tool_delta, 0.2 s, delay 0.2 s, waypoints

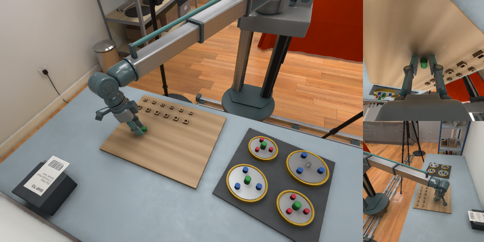R -205 603 501, 26 97 3, -13 0 99, 27. Base. Camera 633, -5 75 66, 100 7 0

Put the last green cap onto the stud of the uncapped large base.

R500500501500500500474 B500500500
